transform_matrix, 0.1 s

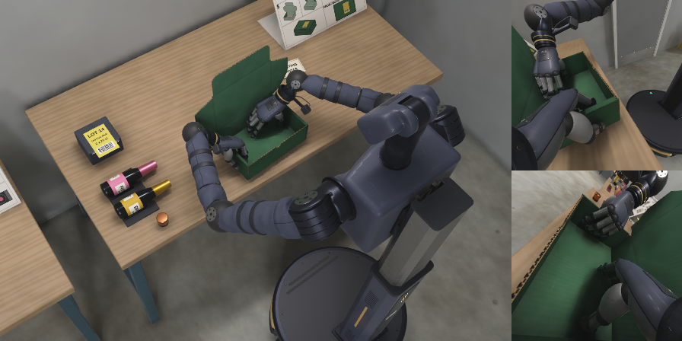R 562 -37 798, 2 1 -100, 18 98 1, 96, tips 15 -6 123, 21 106 124, 1 106 126, -12 107 121, -28 104 102. L 487 140 818, -42 -3 -91, 0 100 -3, 4, tips 15 -37 123, 27 -56 126, 5 -55 125, -12 -54 121, -27 -55 109. Base. Camera -336 769 2502, 39 -34 -86, -60 -80 4
right matrix: -0.984 0.180 0.015 0.562 0.180 0.984 0.008 -0.037 -0.014 0.011 -1.000 0.798; gripper: 0.096; thumb: 0.015 -0.006 0.123; index: 0.021 0.106 0.124; middle: 0.001 0.106 0.126; ring: -0.012 0.107 0.121; little: -0.028 0.104 0.102
left matrix: -0.906 0.003 -0.423 0.487 0.017 0.999 -0.029 0.140 0.423 -0.033 -0.906 0.818; gripper: 0.004; thumb: 0.015 -0.037 0.123; index: 0.027 -0.056 0.126; middle: 0.005 -0.055 0.125; ring: -0.012 -0.054 0.121; little: -0.027 -0.055 0.109
base: 0.000 0.000 0.000

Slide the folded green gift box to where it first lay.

right matrix: -0.980 0.201 0.000 0.562 0.201 0.979 0.007 -0.040 0.001 0.007 -1.000 0.790; thumb: 0.016 -0.008 0.123; middle: 0.002 0.101 0.127; ring: -0.011 0.107 0.121; little: -0.038 0.106 0.100
left matrix: -0.907 0.016 -0.422 0.509 0.029 0.999 -0.025 0.138 0.421 -0.035 -0.906 0.819; gripper: 0.000; thumb: 0.019 -0.068 0.107; index: 0.020 -0.040 0.118; middle: 0.005 -0.045 0.121; ring: -0.012 -0.050 0.119
